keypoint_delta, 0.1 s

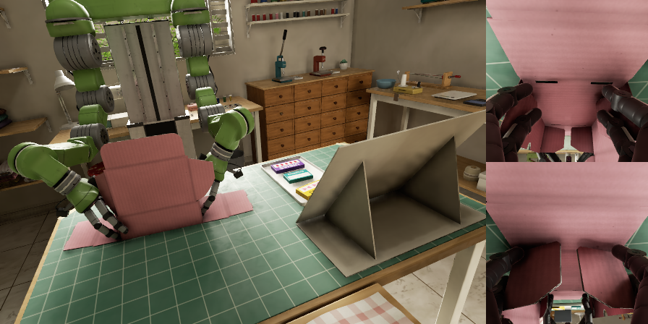R -375 425 630, 55 82 16, -28 0 96, 101, tips 18 -57 146, 18 59 146, -18 79 141, -18 -76 143. L -177 420 686, -56 82 -13, 23 0 -97, 79, tips 19 48 146, 18 -47 146, -18 -40 152, -18 47 151. Base. Camera 453, -4 41 91, 100 9 0

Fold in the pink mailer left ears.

R501510503501500496497502504t500500500i500502500m500493503r500501500 L512500501498501505500501496t500499500i500500500m501497500r500494500 B500500500
